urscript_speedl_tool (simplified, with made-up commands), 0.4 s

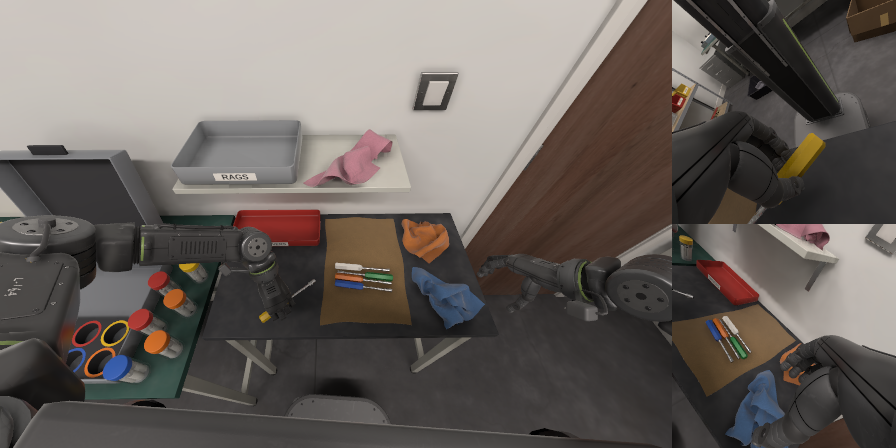R 319 464 209, -22 97 -9, -34 1 94, 64, tips 13 1 104, 18 78 105, 3 78 105, -10 78 102, -24 79 90. L -155 635 234, -3 100 10, -46 -10 88, 16, tips 14 -25 104, 17 -54 105, 4 -52 105, -10 -48 102, -24 -49 92. Base. Camera 708, 0 78 63, 100 0 0

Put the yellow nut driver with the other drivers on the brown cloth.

right: speedl(in_tool([0.000, 0.000, 0.000, 0.00, 0.00, 0.00]), a=5)
right: rq_move(52)
right: set_thumb([0.000, 0.000, 0.000])
right: set_index([0.000, 0.000, 0.000])
right: set_middle([0.000, 0.000, 0.000])
right: set_ring([0.000, 0.000, 0.000])
right: set_little([0.000, 0.000, 0.000])
left: speedl(in_tool([-0.075, -0.008, -0.018, 0.05, 0.04, -0.67]), a=5)
left: rq_move(252)
left: set_thumb([0.000, 0.000, 0.000])
left: set_index([0.000, 0.000, 0.000])
left: set_middle([0.000, 0.000, 0.000])
left: set_ring([0.000, 0.000, 0.000])
left: set_little([0.000, 0.000, 0.000])
set_base([0.000, 0.000, 0.000])
